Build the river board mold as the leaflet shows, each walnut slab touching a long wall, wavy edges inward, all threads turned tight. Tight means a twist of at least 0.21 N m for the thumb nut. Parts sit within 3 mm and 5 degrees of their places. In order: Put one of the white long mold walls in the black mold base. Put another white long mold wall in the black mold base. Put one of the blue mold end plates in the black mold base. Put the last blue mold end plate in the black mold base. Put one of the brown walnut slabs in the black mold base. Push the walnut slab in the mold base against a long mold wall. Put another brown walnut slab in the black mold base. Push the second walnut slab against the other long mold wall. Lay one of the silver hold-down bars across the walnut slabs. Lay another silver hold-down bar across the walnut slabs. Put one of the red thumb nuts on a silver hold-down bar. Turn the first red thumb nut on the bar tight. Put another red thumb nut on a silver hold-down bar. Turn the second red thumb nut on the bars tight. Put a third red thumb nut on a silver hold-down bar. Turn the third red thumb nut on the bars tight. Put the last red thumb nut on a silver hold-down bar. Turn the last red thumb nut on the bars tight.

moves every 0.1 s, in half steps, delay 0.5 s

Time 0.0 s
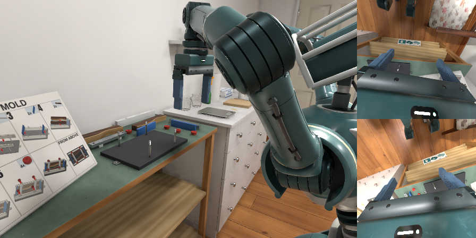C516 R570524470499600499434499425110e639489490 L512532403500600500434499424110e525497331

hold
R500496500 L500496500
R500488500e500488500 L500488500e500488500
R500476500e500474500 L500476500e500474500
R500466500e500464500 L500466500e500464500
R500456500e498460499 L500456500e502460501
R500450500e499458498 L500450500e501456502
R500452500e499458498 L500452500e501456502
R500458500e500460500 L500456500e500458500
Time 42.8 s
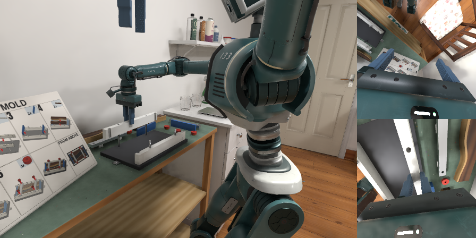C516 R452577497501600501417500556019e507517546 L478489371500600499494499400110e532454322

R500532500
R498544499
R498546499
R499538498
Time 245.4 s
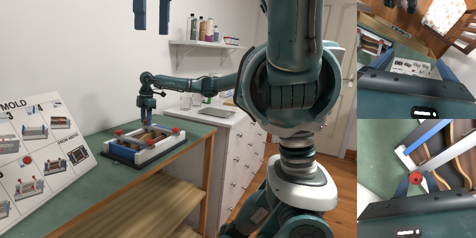C516 R468584521499600500566500425042e543537527 L487489382500600499468499405110e527455321

R500500500502390501500
R500500500500390500500
R500500500500388500500
R500500500502388501500
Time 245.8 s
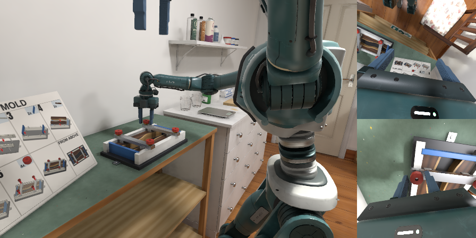C516 R468583521500600500600500497042e543534528 L487489382500600499468499405110e527455321

R500500500500388500500
R500500500500388500500
R500500500500388500500
R500500500502388501500
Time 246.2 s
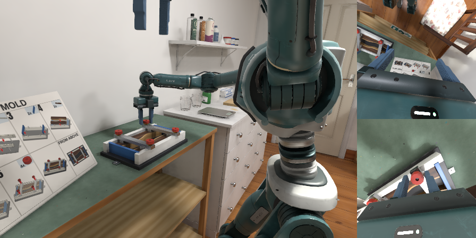C516 R468583521500600500568500573042e543532529 L487489382500600499468499405110e527455321

R500500500502388501500
R500500500500390500500
R500500500500390500500
R499500502500388500500
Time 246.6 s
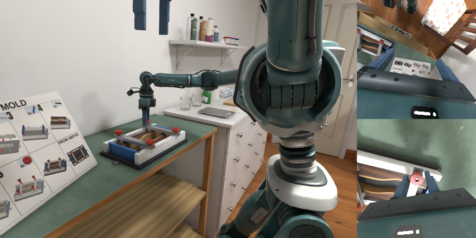C516 R468583521500600500500500600042e543530530 L487489382500600499468499405110e527455321

R500500500500388500500
R500500500502388501500
R500500500502388501500
R500500500501390498500
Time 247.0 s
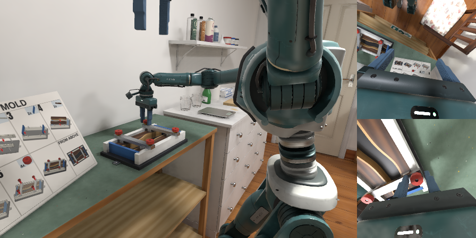C516 R468583521499600500425500566042e543528530 L487489382500600499468499405110e527455321

R502500501501390498500
R500500500500396500481
R500500500500438500500
R500500500500492500500
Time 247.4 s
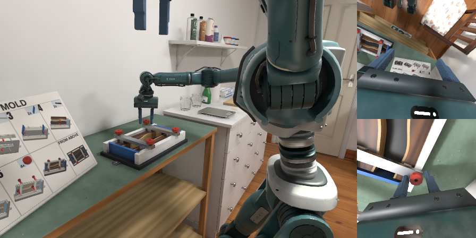C516 R468583521499600500401499487042e543527531 L487489382500600499468499405110e527455321

R500500500500546500500
R499500498500586500500
R499500498500606500500
R499500498499612502500
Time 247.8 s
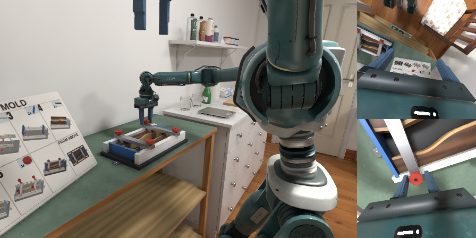C516 R468583521500600500440500420032e542525531 L487489382500600499468499405110e527455321

R499500498499614502490
R499500498498612501500
R499498498498612501500
R499498498499614502500
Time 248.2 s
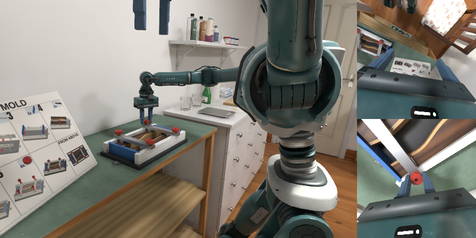C516 R469584521500600500411500454029e543526531 L487489382500600499468499405110e527455321

R497498497499614502500e501514496
R497498497498612501500
R497498497499612502500
R496498499499614502500
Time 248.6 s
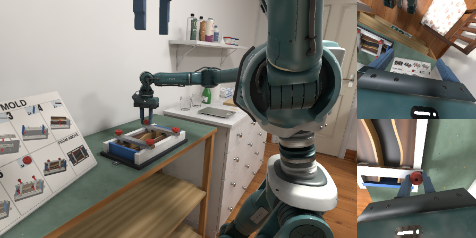C516 R469584521500600500407500537029e543527530 L487489382500600499468499405110e527455321

R496498499499614502500
R496498499499612502500
R496498499499612502500
R496498499499614502500
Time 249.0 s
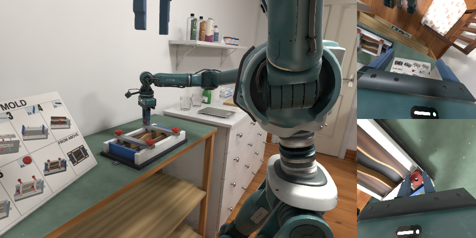C516 R469584521500600500478500598029e543530530 L487489382500600499468499405110e527454321

R496498499499614502500
R496498499499612502500
R496498499499612502500
R496498499499614502500
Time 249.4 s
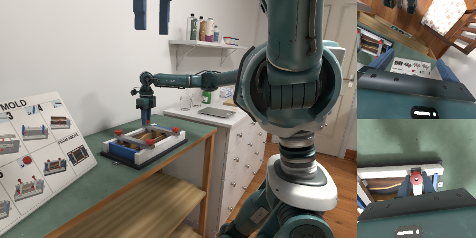C516 R469584521501600500551500586029e543531529 L487489382500600499468499405110e527455321

R496498499499614502500
R498498499499612502500
R498498499499612502500
R498496499499606502500
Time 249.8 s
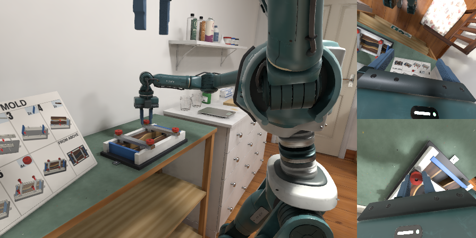C516 R469584521501600500600499507029e542534528 L487489382500600499468499405110e527455321

R498496499499566502500
hold
R498496499501504502500
hold
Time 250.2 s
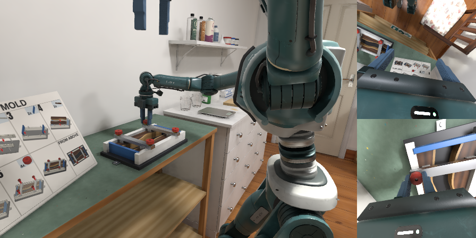C516 R469584521500600500578499437029e543535528 L487489382500600499468499405110e527455321

hold
R498496499500496500513
R498496499500486500500
R498498499501452502500
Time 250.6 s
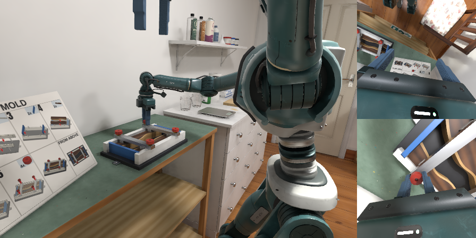C516 R469584521500600500546500411029e543537527 L487489382500600499468499405110e527455321

R502504501502416501500
R502504501502396501500
R500502500500390500500
R500500500500390500500
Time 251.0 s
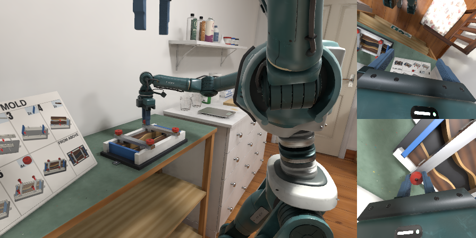C516 R468583521500600499548499413033e543537527 L487489382500600499468499405110e527455321

R500500500502390501500
R502500501502388501500
R500500500501390498500
R500500500500390500500
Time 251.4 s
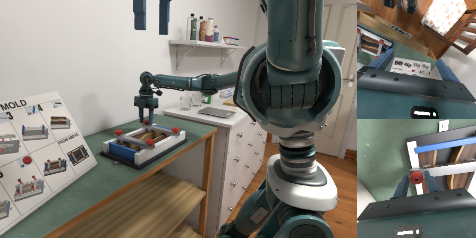C516 R468584521499600500591501459042e543535528 L487489382500600499468499405110e527454321

R500500500500390500500
R499500502502390501500
R500500500502388501500
R501500498500388500500
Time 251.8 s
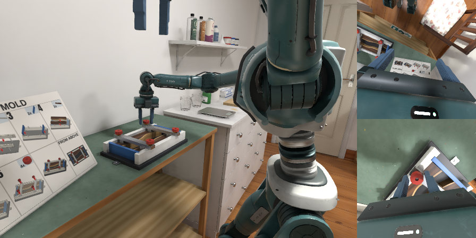C516 R468584521500600500586500551042e543532529 L487489382500600499468499405110e527455321

R500500500500390500500
R499500502500390500500
R500500500500388500500
R500500500502390501500
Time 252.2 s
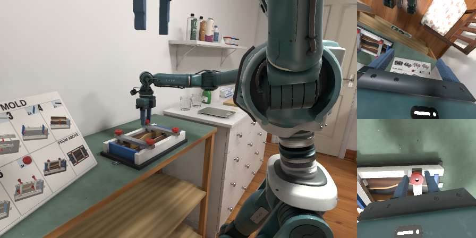C516 R468584521500600500530500595042e543530529 L487489382500600499468499405110e527455321

R500500500502390501500
R500500500500388500500
R500500500500388500500
R500500500500390500500
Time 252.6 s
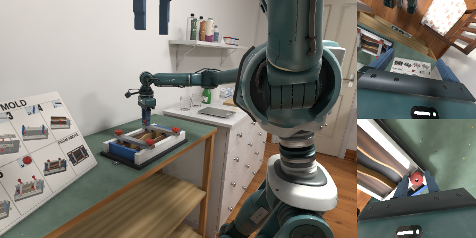C516 R468584521500600500439500579042e543528530 L487489382500600499468499405110e527455321

R500500500500390500500
R502500501502390499500
R500500500502390501500
R500500500500388500500
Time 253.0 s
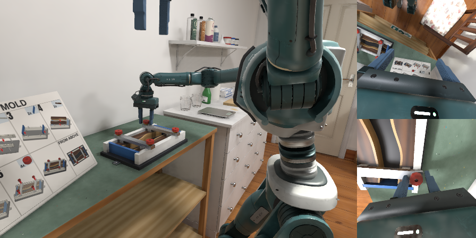C516 R468584521499600500400499507042e543527531 L487489382500600499468499405110e527455321

R499500502500396500481
R500498500500440500500
R500500500500492500500
R500500500500544500500
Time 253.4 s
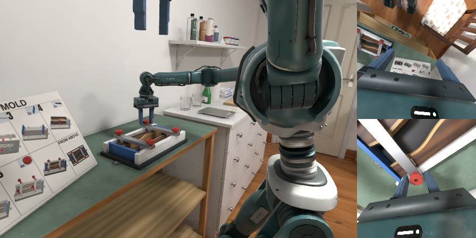C516 R468584521500600500421500438042e543526531 L487489382500600499468499405110e527455321

R499500498500584500500
R499500498500604500500
R499500498498610499500e499514496
R499500498498610499490
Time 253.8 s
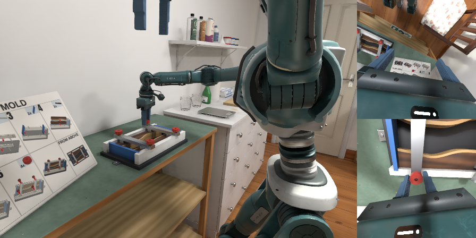C516 R469584521499600500466499406029e543525531 L487489382500600499468499405110e526455321

R499500498500610500500
R499500498500612500500
R499500498498612501500
R499500498499610502500
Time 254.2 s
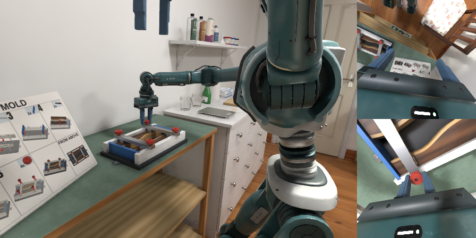C516 R469584521500600500418500443029e543525531 L487489382500600499468499405110e526455321

R497500497499610502500
R497500497498610501500
R497500497499610502500
R497500497499610502500
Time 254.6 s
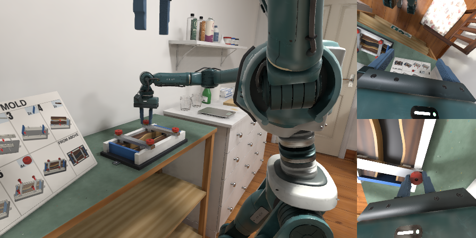C516 R469584521500600500403500524029e543528530 L487489382500600499468499405110e526454321

R497500497498610501500
R496500499499610502500
R496500499499612502500
R496500499499612502500
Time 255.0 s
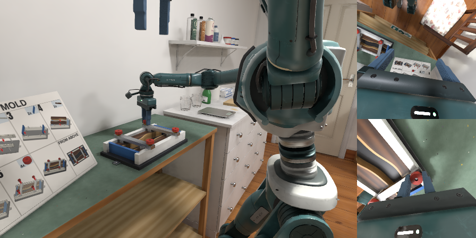C516 R469584521500600500463500593029e543530530 L487489382500600499468499405110e527454321

R496500499499610502500
R496500499499610502500
R496498499499612502500
R496498499499610502500
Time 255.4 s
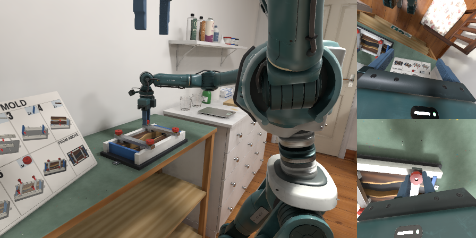C516 R469584521500600500535500594029e543531529 L487489382500600499468499405110e527454321

R496498499499610502500
R498498499499612502500
R498498499499612502500
R498498499499610502500
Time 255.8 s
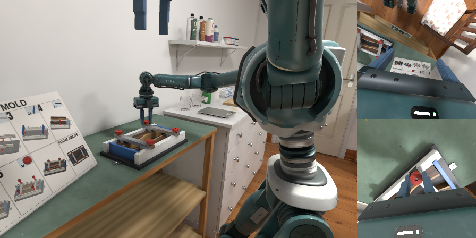C516 R469584521501600500593499536029e543532529 L487489382500600499468499405110e527454321

R498498499499602502500
R498498499501564502500
R498498499501522502500
hold
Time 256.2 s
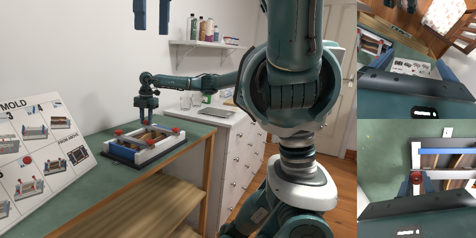C516 R469584521501600500583499445029e542535527 L487489382500600499468499405110e527454321

hold
R498498499500496500513
R498498499500488500500
R498498499501452502500
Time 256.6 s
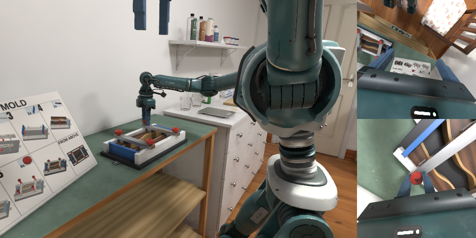C516 R469584521500600500547500412029e543537527 L487489382500600499468499405110e526454321

R502502501502414501500
R502502501500396500500
R500502500500392500500
R500502500502390501500
R500500500502390501500
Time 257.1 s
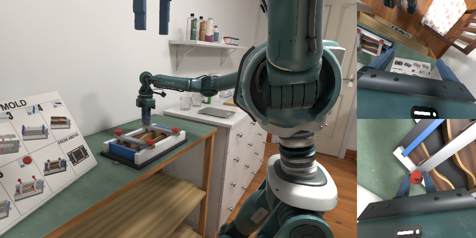C516 R468584521500600500555500416041e543536527 L487489382500600499468499405110e527454321

R499500502500390500500
R500500500500388500500
R500500500502388501500
R500500500502390501500
